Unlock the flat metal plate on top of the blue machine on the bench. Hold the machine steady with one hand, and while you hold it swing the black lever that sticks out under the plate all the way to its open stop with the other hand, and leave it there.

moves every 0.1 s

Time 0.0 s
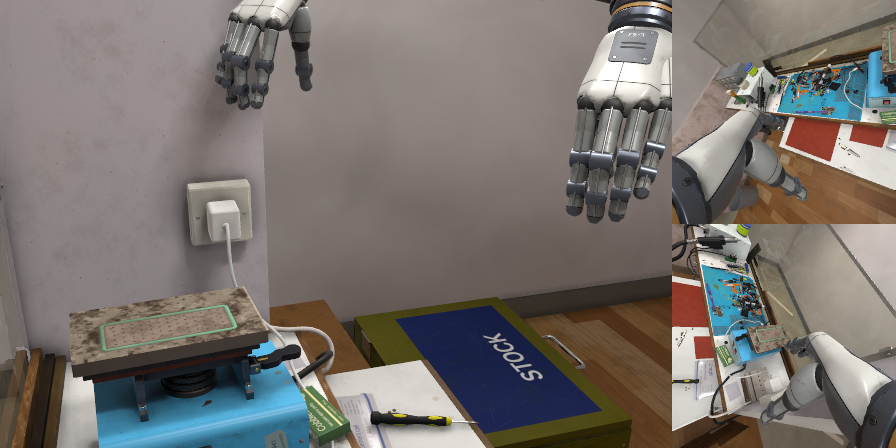C521 R482536460501600500452500412096t515488623i521606624m504606625r487607622l472604602e510437521 L556546400500600499548501588096t515512623i521394624m504394625r487393622l472396602e626489387

hold
Lt507496501i500497499m500499500
Lt537474501i501491496m500491499r500496499
Lt557443487i503475486m500478495r499487495l497496497
Lt549419467i505470479m500462483r497472485l494491493
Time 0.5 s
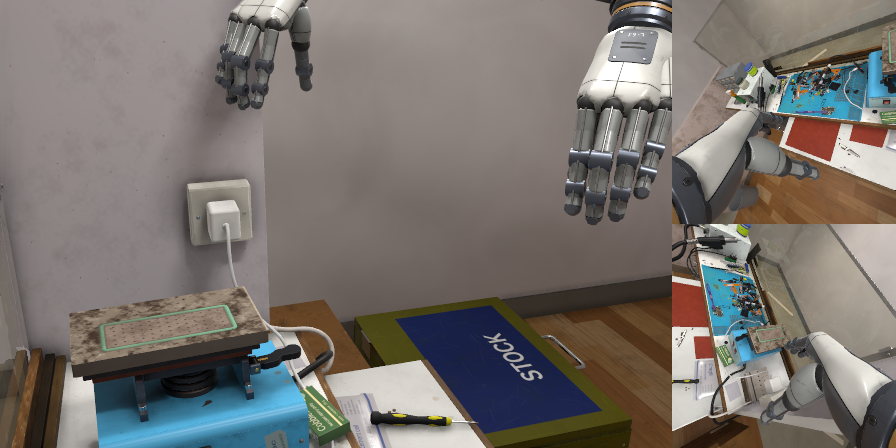C521 R482536460501600500452500412096t515488623i521606624m504606625r487607622l472604602e510437521 L556546400500600499548501588088t553487623i522384620m504383624r487388620l471395602e626489387

Lt509414453i504473478m500465479r496470480l490484486
Lt485440465l491484485
Lt480470482m501491492r498490491l494490489
Lt487489494r499495495
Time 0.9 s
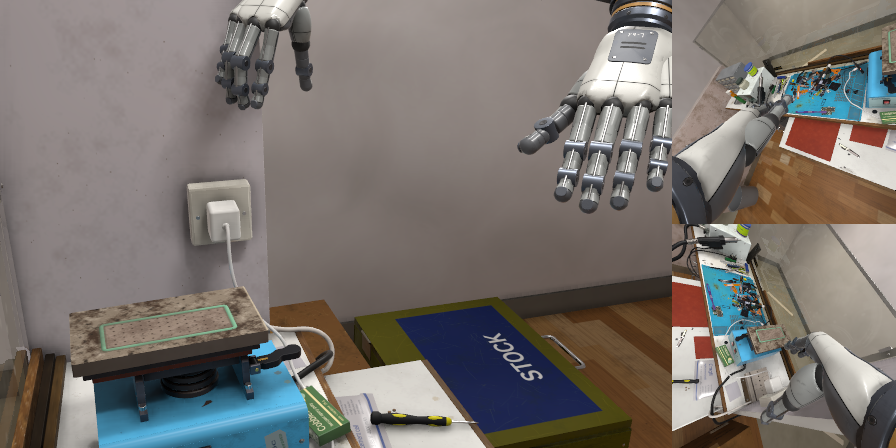C521 R482536460501600500452500412096t515488623i521606624m504606625r487607622l472604602e510437521 L556546400500600499548501588032t563401577i526361602m504347603r483357600l461380589e626489387

Rt500501500i500499500m500499500r500499500l500499500 Lt493495498i501496496m500499499l499497496
R501501501499501501500t500512501i500488501m500488500r500488500l500491505 L497499501500502501500l499497497
R504503500497503503500t500512501i500486501l500492504 L493497503499506502500i501497496
R507504497496504504500t500514501i500487500m500488500r500489500 L489496504498509503500t498499500i500497496l499498497
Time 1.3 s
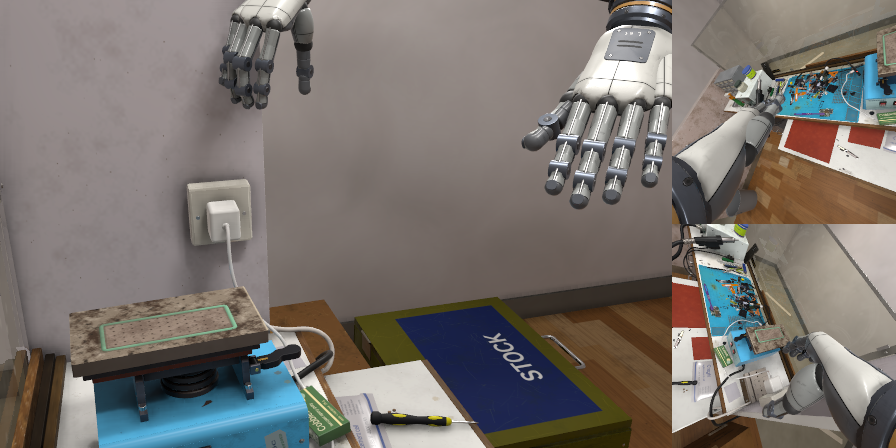C521 R482536460499600498451498413088t515495624i521597625m504599625r487599622l472600605e511440525 L555546401499600499550501587029t556396575i527357598m504347602r483355597l461378587e626488387

R508505495495504505500t500512500i500489500m500488500r500488500l501489503 L486496505498511504500t499500500i500499499l499498497
R508506496495504506500t500505500i500498500m500498500r500493500l500495502 L485495505498512505500t500500499l500499499
R510506494493505506500t501515499i500492500m500496499r500494500l500496501 L483494505498513505500t501500500
R511507493492506507500t500504500i500497500m500498500 L481494506498515506500t501500500i500499499
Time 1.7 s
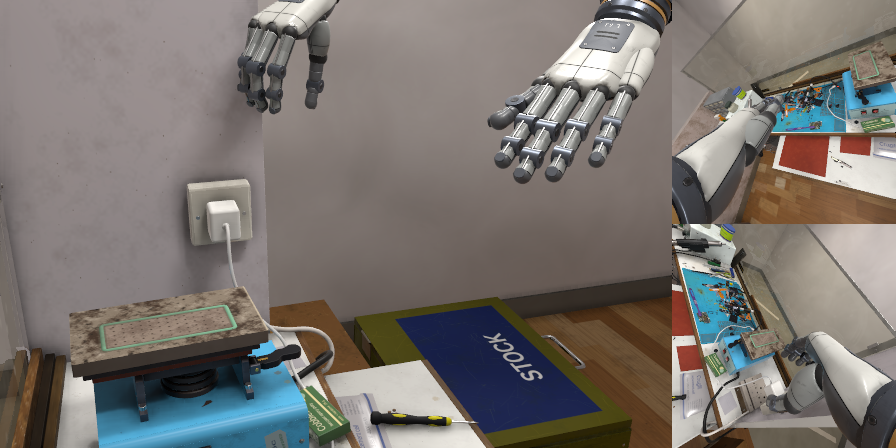C521 R486539457490599490445486418063t515510624i521586625m504589625r488587622l473587610e514449532 L547543403492600497566508575030t555396574i527356597m504346602r483355597l460376585e625487386

R511508492492506508500t501515499i500491500m500494500 L479493507498517507500l500499499e498492497
R510508492492506509500t499495500i500501500m500497500e493514493 L478493506497518507500
R510507491491507509500e486510484 L477493506497518507500t501500500
R510507491491507508500i500504500e483509476 L478494506498517507500
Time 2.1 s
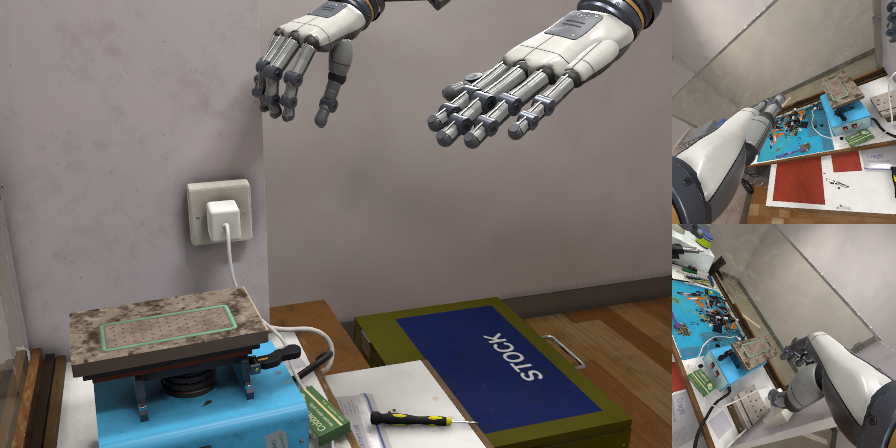C521 R490542453475595479440468426055t515513624i521582625m504584625r488585622l473587610e512456529 L537540406481598496582518554030t556396574i527355595m504346602r483355597l460376584e624484385

R508507490491507508500t500497500 L477493505498517507500
R508507490492506508500 L477493505497517507500t499500500
R507506490492506509500 L477493505497517507500
R507506490492507509500e487523465 L477493505497518507500t498499500
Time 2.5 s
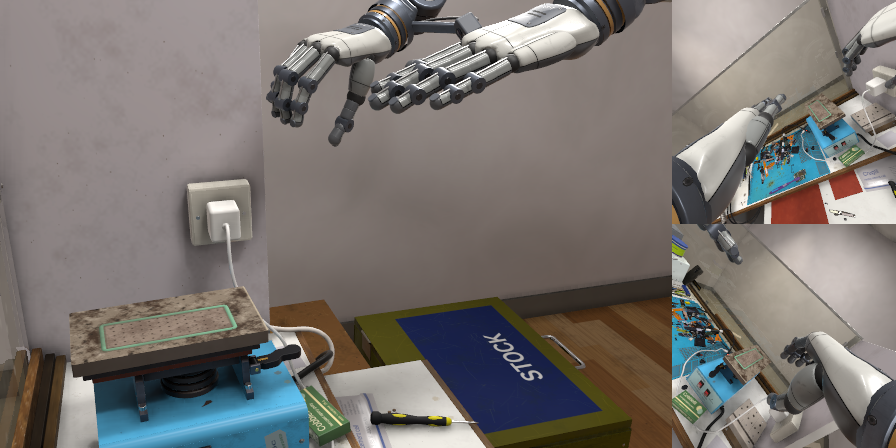C521 R493544448461587470439451438059t515510624i521584625m504584625r488585622l473587610e504462515 L527537409471596499591528530031t558397574i527355595m504346602r483355597l460376584e622481385

R506506490492507508500e493527470 L477494504498517507500
R506506490492507508500e497529472 L476494504498517507500
R505504489491507509500e501531474 L476494504497517507500t499500500
R505504488491507509500e504531478 L475493503497517507500
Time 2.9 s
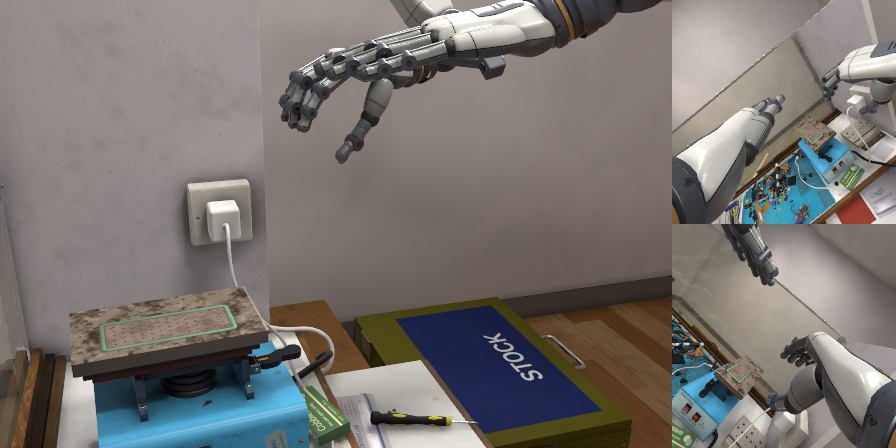C521 R495546444449579465439438450059t515510624i521584625m504584625r488585622l473587610e502475503 L517535411463593503593537507030t556396574i527355595m504346602r483355597l460376584e616478386

R505504489492507508500e507529483 L476494503498516506500
R504504490493506507500e508525485 L478494503498515506500
R503503493495505506500e507519488 L482495503498513505500
R502502494496503504500e506514493 L487497502499509504500
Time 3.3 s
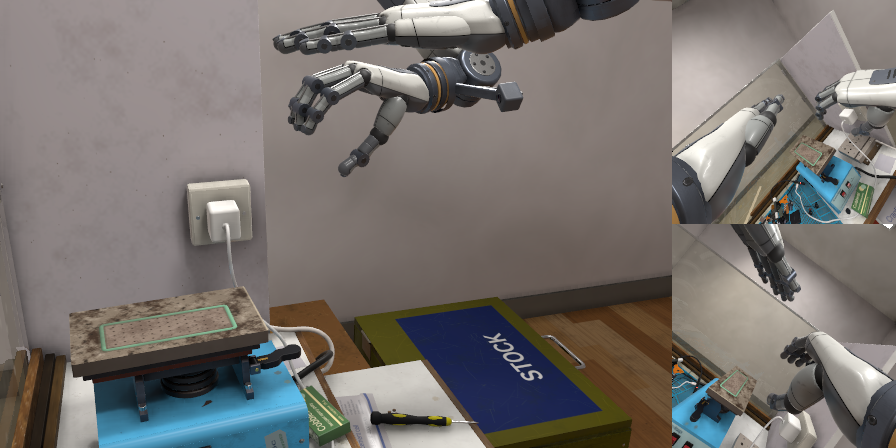C521 R497548439436567462443425465059t515510624i521584625m504584625r488585622l473587610e505486496 L506532412456589510587545481030t555396574i527355595m504346602r483355597l460376584e608473389

R501501496497502503500 L492498501500505502500
hold
R500500500500500500500 L499499500
R500500500
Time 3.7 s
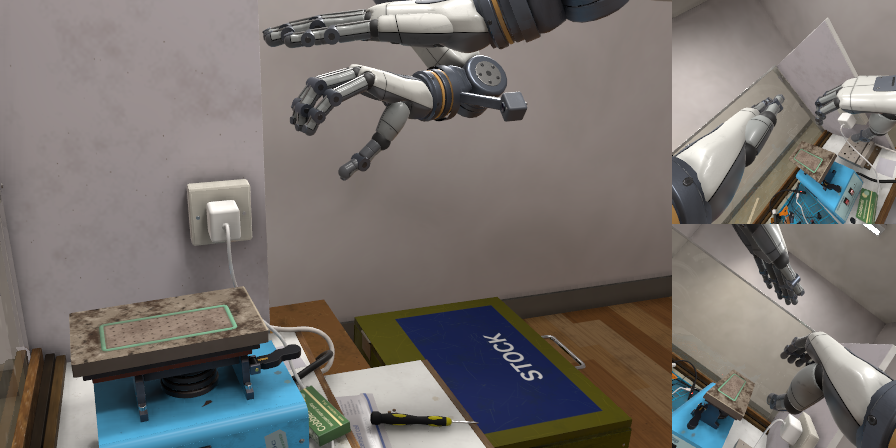C521 R497548438434564462445423468059t515510624i521584625m504584625r488585622l473587610e506488495 L504531413455588512585547477030t555396574i527355595m504346602r483355597l460376584e605472391

hold
R500501500 L500501500
R500504500e500504500 L500504500e501505500
R500508500e500509500 L500509500e501510500
R500513500e500513501 L500513500e500513499
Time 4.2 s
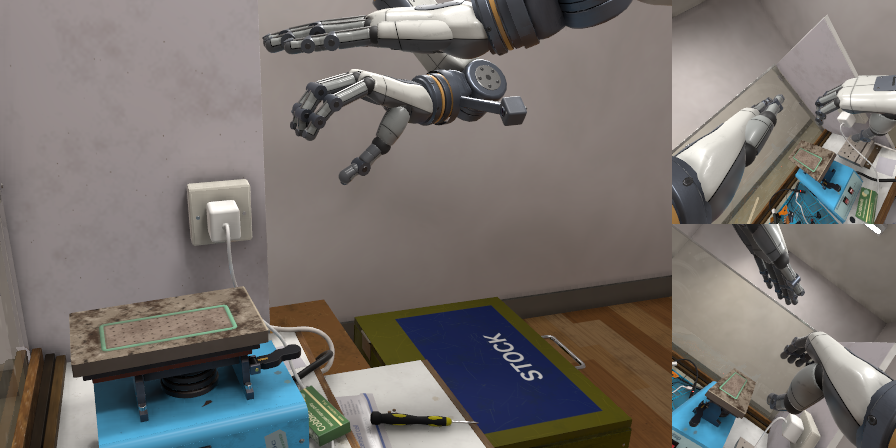C521 R497550438434564461445423468059t515510624i521584625m504584625r488585622l473587610e506490495 L504533413455588512585547477030t555396574i527355595m504346602r483355597l460376584e605474391

R500516500e500517501 L500516500e500516499
R500520500e500520500 L500520500e500520500
R500523500e501522499 L500524500e500523501
R500526500e502523498 L500525500e500525502
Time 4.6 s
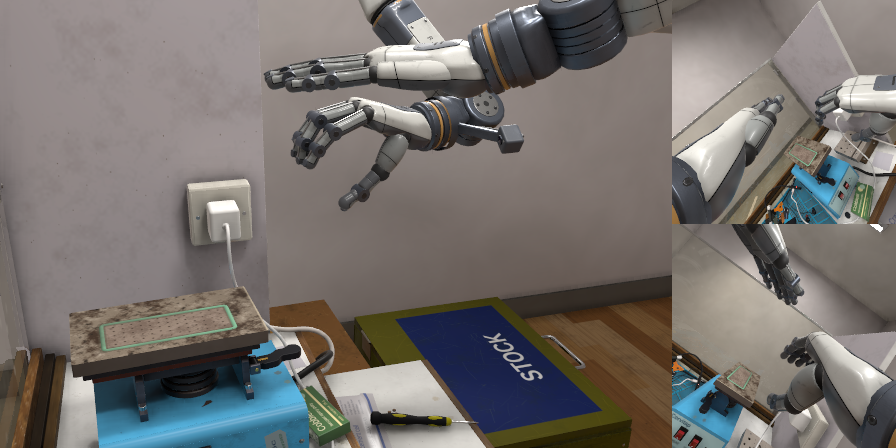C521 R497558438434564461445423468059t515510624i521584625m504584625r488585622l473587610e506499495 L504542413455588512586547478030t555396574i527355595m504346602r483355597l460376584e605483391

R500523500e501521499 L500522500e500522501
R500519500e500519500 L500519500e500519500
R500519500e500519500 L500519500e500519500
R500518500e500519500 L500518500e500518500
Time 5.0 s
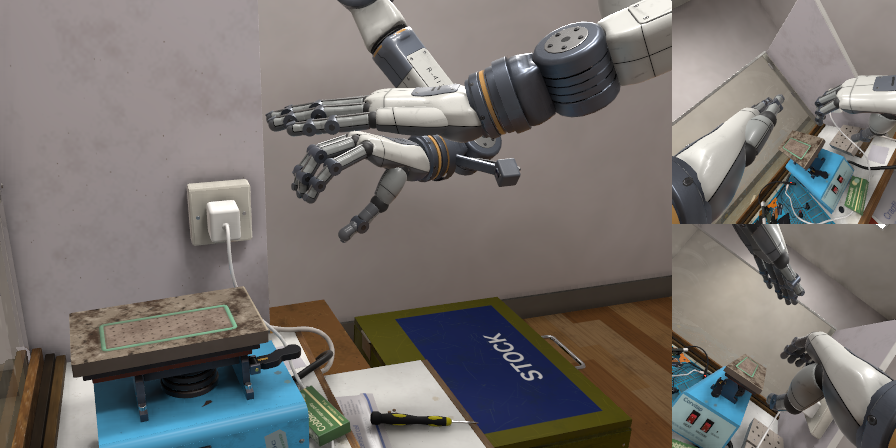C521 R497567438434564462445423468059t515510624i521584625m504584625r488585622l473587610e507508495 L504551413455588512585547478030t555396574i527355595m504346602r483355597l460376584e605492391

R500518500e499519500 L500518500e500518500
R500519500e499520500 L500519500e500519500
R500521500e500521500 L500521500e500521500
R500520500e500520501 L500520500e500521500
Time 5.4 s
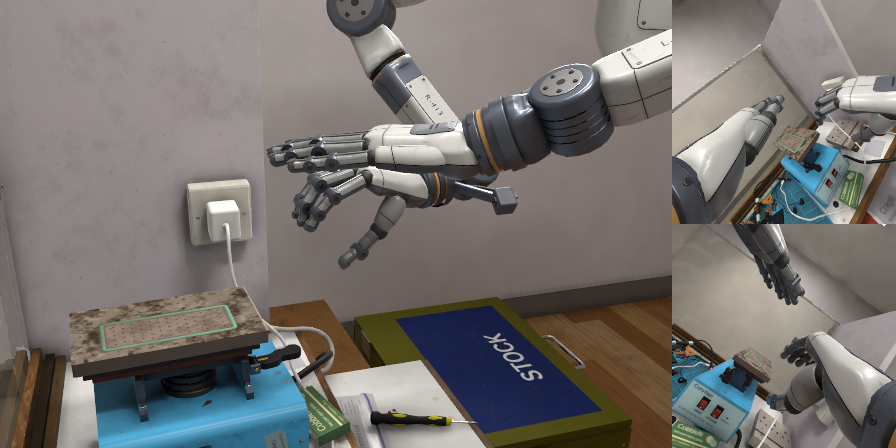C521 R497577438434564462445423468059t515510624i521584625m504584625r488585622l473587610e507517495 L504560413455588512586547478030t555396574i527355595m504346602r483355597l460376584e605501391

R500521500e500521500 L500521500e500521500
R500522500e500522500 L500522500e500522500
R500521500e500521500 L500521500e500521500
R500519500e500519500 L500519500e500519500
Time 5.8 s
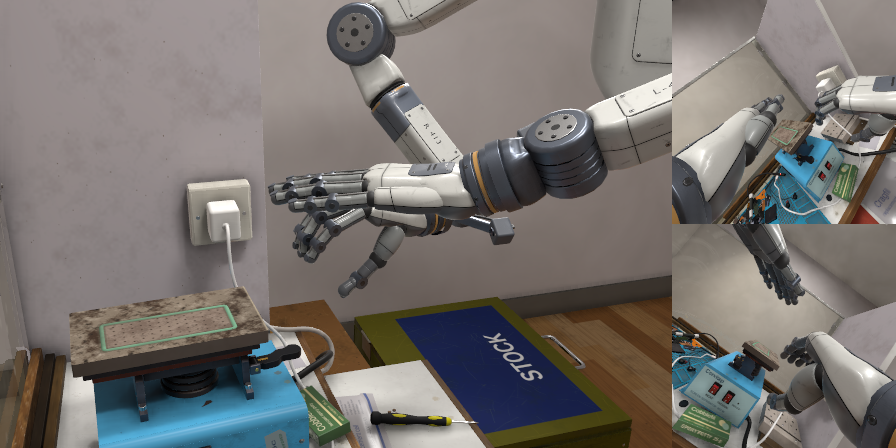C521 R497586438434564461445423468059t515510624i521584625m504584625r488585622l473587610e507526495 L504570413455588512586547478030t555396574i527355595m504346602r483355597l460376584e605510391

R500518500e500519500 L500518500e500518500
R500520500e500520500 L500520500e500520500
R500520500e500520500 L500520500e500520500
R500520500e500520500 L500520500e500520500
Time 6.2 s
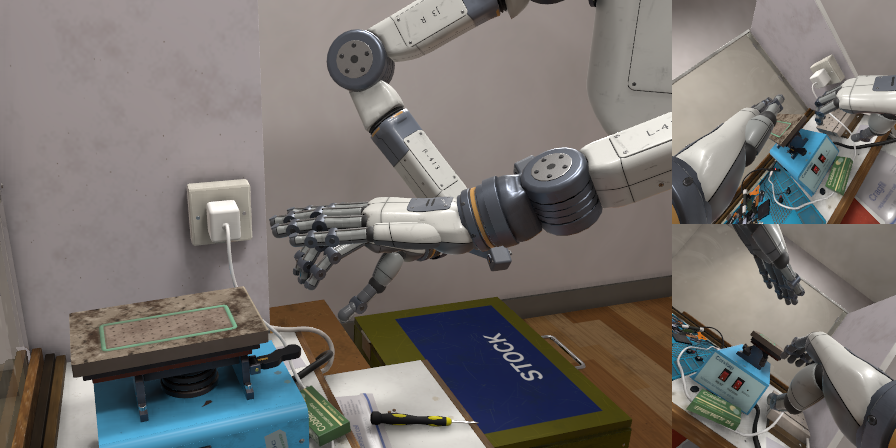C521 R497595438434564462445423468059t515510624i521584625m504584625r488585622l473587610e507535495 L504578413455588512586547478030t555396574i527355595m504346602r483355597l460376584e605519391

R500521500e500520500 L500520500e500520500
R500519500e500519500 L500519500e500519500
R501519500e500519500 L500519500e500519500
R500518500e500519500 L500519500e500519500
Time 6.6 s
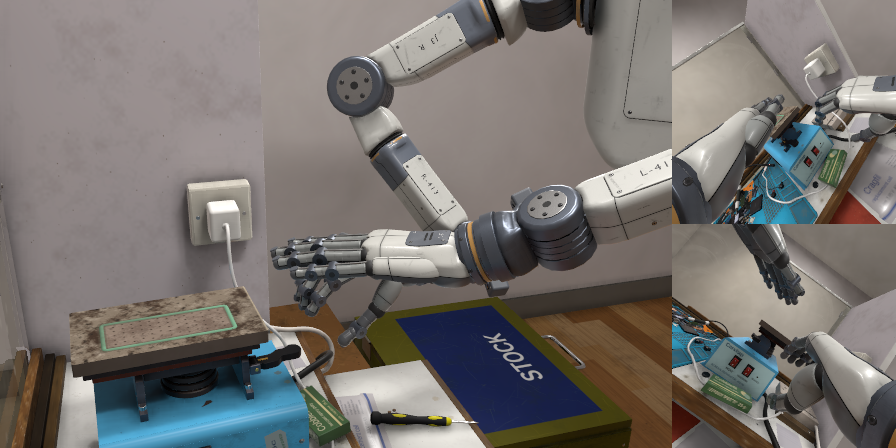C521 R497603438434564461445423468059t515510624i521584625m504584625r488585622l473587610e507543495 L504587413455588512585547478030t555396574i527355595m504346602r483355597l460376584e605527391

R500519500e500519500 L500519500e500519500
R500519500e500519500 L500519500e500519500
R500519500e500519500 L500519500e500519500
R500519500e500519500 L500519500e500519500
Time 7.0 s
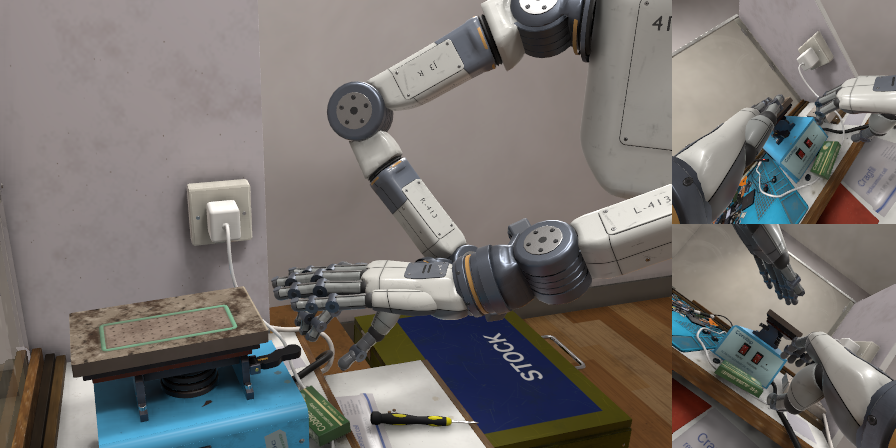C521 R497612438434564462445423468059t515510624i521584625m504584625r488585622l473587610e507552495 L504595413455588512585547478030t555396574i527355595m504346602r483355597l460376584e605536391

R500519500e500519500 L500519500e500519500
R500517500e499518501 L500517500e500517499
R500514500e498516502 L500513500e500514498
R500509500e498511502 L500509500e500510498
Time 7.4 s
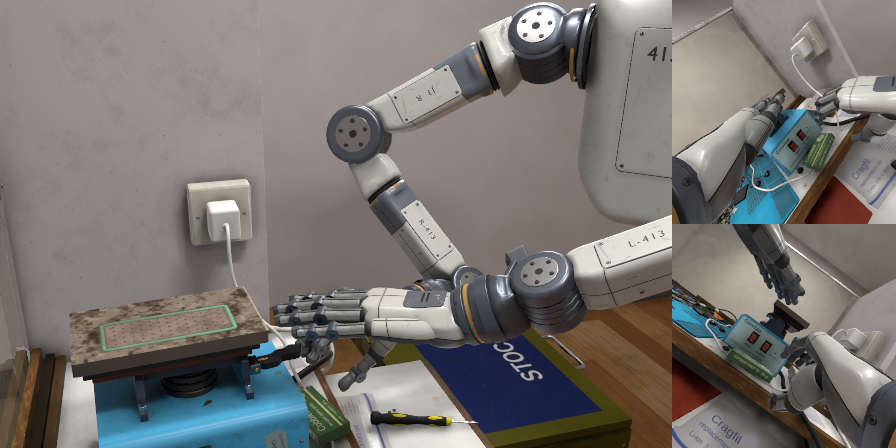C521 R497619438434564461444423468059t515510624i521584625m504584625r488585622l473587610e506559495 L504603413455588512585547478030t555396574i527355595m504346602r483355597l460376584e605543391

R500504500 L500505500
hold
R500501500
hold
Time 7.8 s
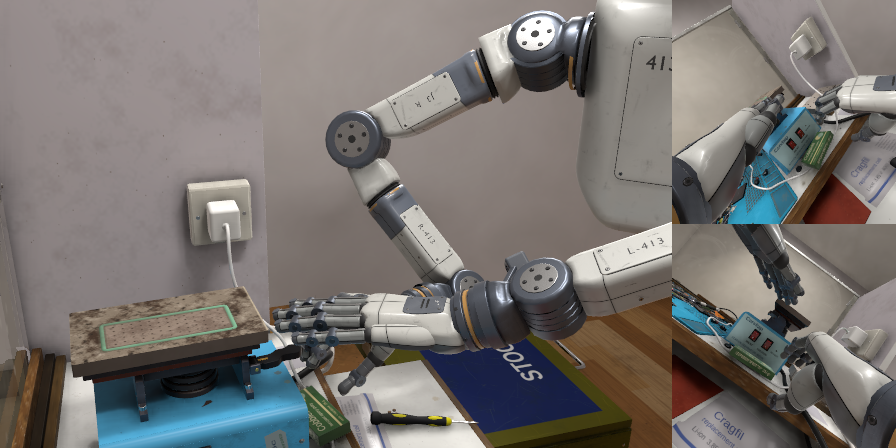C521 R497620438434564462445423468059t515510624i521584625m504584625r488585622l473587610e506561495 L504604413455588512585547478030t555396574i527355595m504346602r483355597l460376584e605544391

hold
R500492500 L509503498
R499482500 L518506495
R497475498 L523511493
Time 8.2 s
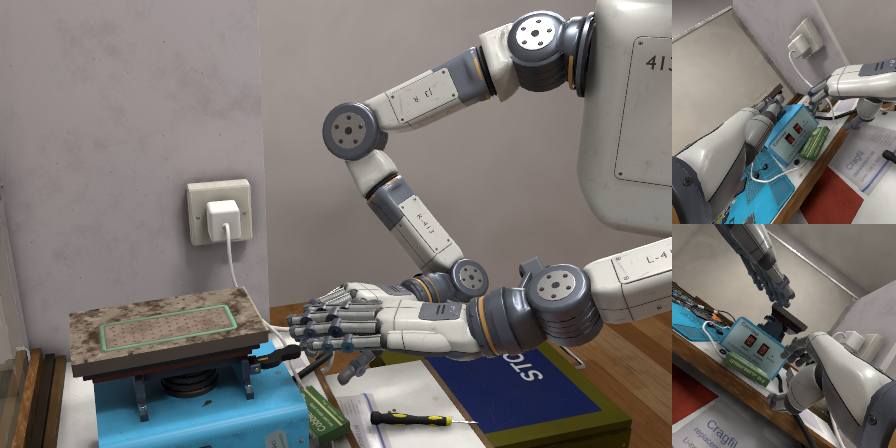C521 R497616438434564462444423468059t515510624i521584625m504584625r488585622l473587610e505558497 L508605412455588512585547478030t555396574i527355595m504346602r483355597l460376584e609546389

R495472497 L524517493
R491472495 L520524494
R488475493 L515528496
R487483492 L508525498
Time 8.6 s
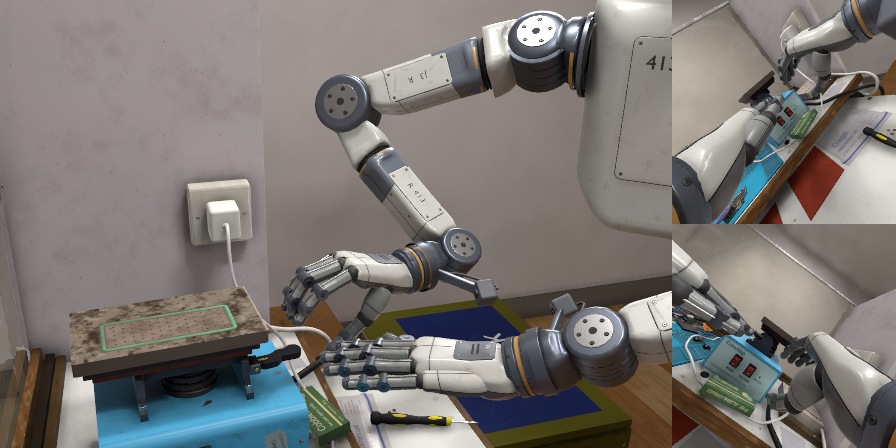C521 R493604436434564462445423467059t515510624i521584625m504584625r488585622l473587610e503550502 L516615409455588512585547478030t555396574i527355595m504346602r483355597l460376584e617554387

R488491493 L503519499
R492497496 L500510500
L500503500
R500500500
hold
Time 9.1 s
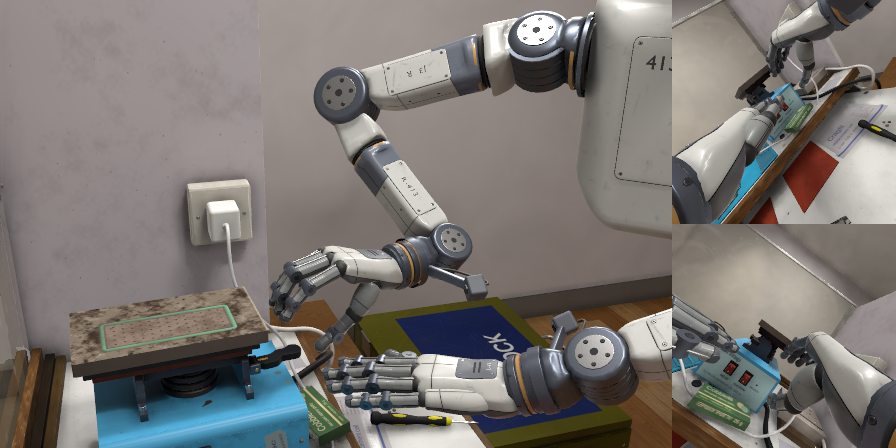C521 R489602434434564461445423468059t515510624i521584625m504584625r488585622l473587610e502548503 L517620409455588512585547477030t555396574i527355595m504346602r483355597l460376584e618558389

R500501499t500506500i500494500m500494500r500494500l500495500
R495502496t500512500i500488500m500488500r500488500l500489500
R489504493t500512500i500488500m500488500r500488500
R485507491t500511500i500489500m500489500r500488500l500491499
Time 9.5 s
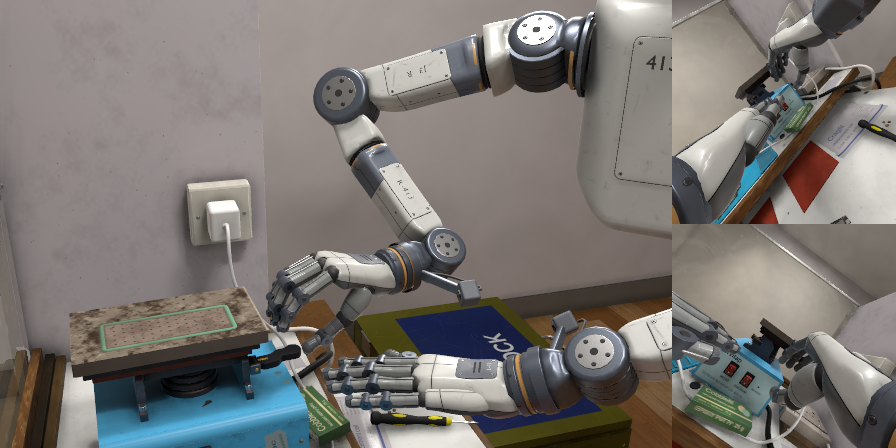C521 R486603432434564461445423467036t515521624i521572626m504572625r488573622l473576610e502548502 L517620409455588512586547478030t555396574i527355595m504346602r483355597l460376584e618558389

R484509491t500504500i500494500m500496500r500494500l500496500
R486509492t500502500m500496500r500496500l500496500
R489508493t500499500i500499500m500500501l500496500
R492508495t500504499i500496499m500499500
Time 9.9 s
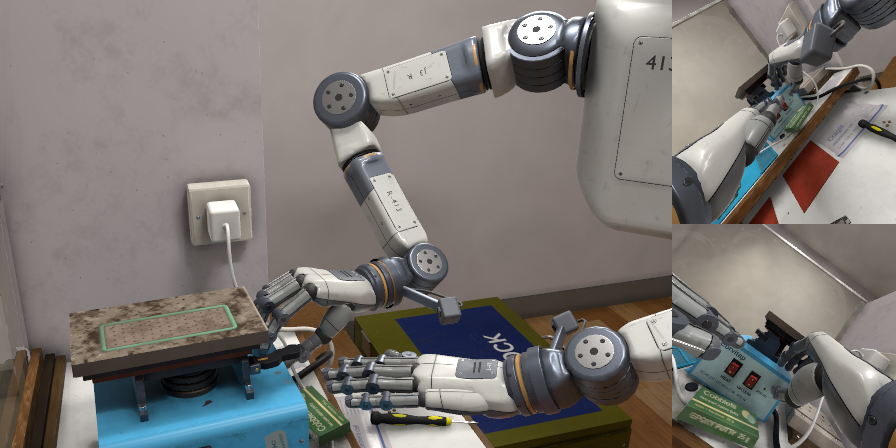C521 R481607429434564461445423468029t515524624i521567626m504568626r488567622l473570609e502550500 L517620409455588512586547478030t555396574i527355595m504346602r483355597l460376584e618558389

R495509497t500503500i500499500m500499500
R498506499t500505499i500497499m500498499r500494500l500494500
Rt501506499i500496499m500498499
hold
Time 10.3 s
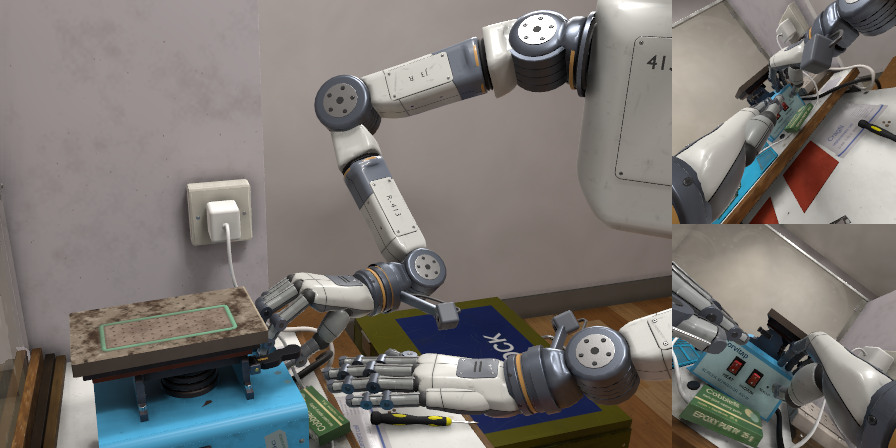C521 R480608428434564461445423468026t514526624i521566625m504568625r487564622l473564609e502551499 L517620409455588512585547478030t555396574i527355595m504346602r483355597l460376584e618558389

hold
R497504499r500497499 L492500502
R497506499 L485500503
L481500504
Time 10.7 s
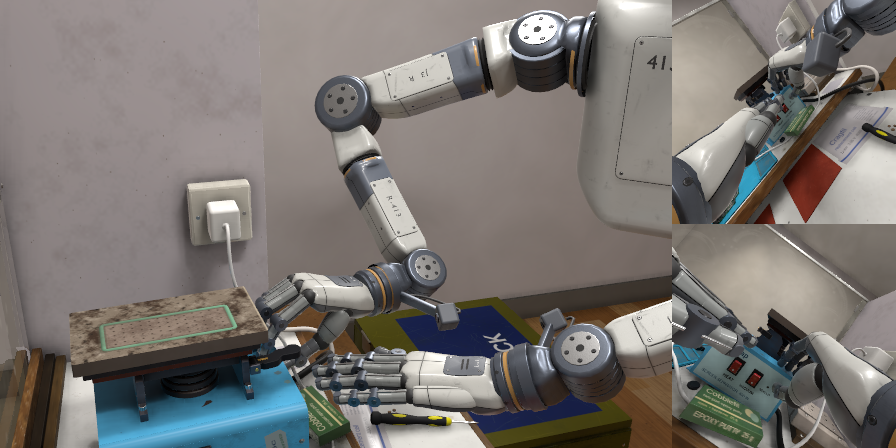C521 R480608428434564461445423468026t514526624i521566625m504568625r487564622l473564609e502551499 L513619410455588512585547478030t555396574i527355595m504346602r483355597l460376584e614557390

R497507500 L480500504
Rr500497499 L482499504
L486499503
Rr500497499 L492496501
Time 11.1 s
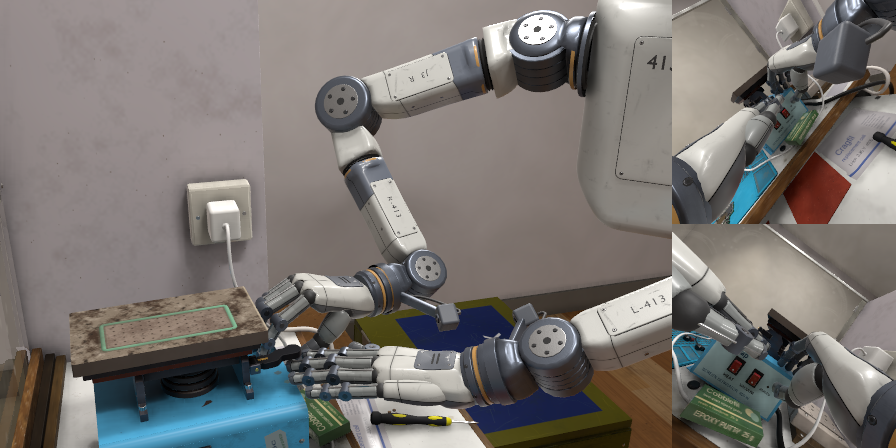C521 R480608428433564461445423468026t514527624i521566625m504568625r487564622l473564609e502551499 L507619412455588512585547477030t555396574i527355595m504346602r483355597l460376584e607556395

L496491500
L497489499m500499499
L496487499m500499498
L496486500m499495494
